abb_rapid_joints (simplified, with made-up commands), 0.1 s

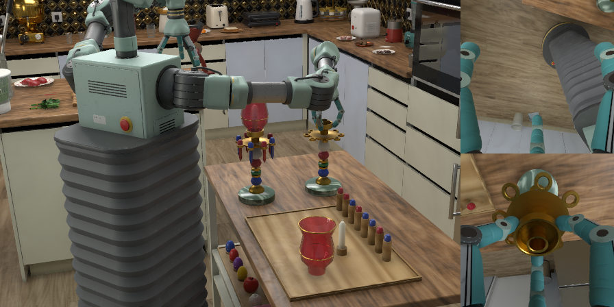R joints 79 48 -67 77 -147 128 156, 568 -374 245, 1 -1 -100, 99 10 1, 51, tips 0 -34 146, 30 17 146, -28 16 146. L joints 117 33 -86 104 -108 127 -61, 432 135 448, 0 0 -100, 0 -100 0, 142, tips 0 82 147, 71 -41 147, -71 -41 147. Torso joints 493. Base. Camera -1266 -1237 883, 77 53 -34, 55 -83 -4
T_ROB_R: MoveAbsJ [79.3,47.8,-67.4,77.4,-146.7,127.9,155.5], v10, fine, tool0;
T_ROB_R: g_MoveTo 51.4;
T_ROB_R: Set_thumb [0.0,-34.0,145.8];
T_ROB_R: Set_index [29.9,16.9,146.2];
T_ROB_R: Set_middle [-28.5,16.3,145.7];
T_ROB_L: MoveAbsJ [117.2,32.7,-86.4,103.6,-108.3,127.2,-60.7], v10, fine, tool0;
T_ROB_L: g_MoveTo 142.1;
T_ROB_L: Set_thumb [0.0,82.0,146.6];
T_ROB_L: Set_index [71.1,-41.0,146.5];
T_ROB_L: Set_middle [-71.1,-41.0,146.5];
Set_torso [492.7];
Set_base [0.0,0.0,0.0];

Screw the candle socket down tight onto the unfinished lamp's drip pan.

T_ROB_R: MoveAbsJ [80.4,48.3,-69.3,78.0,-144.7,126.0,145.8], v80, fine, tool0;
T_ROB_R: g_MoveTo 53.5;
T_ROB_R: Set_thumb [0.0,-35.5,145.8];
T_ROB_R: Set_index [31.4,18.0,146.2];
T_ROB_R: Set_middle [-30.0,17.4,145.7];
Set_base [-0.2,0.0,0.0];
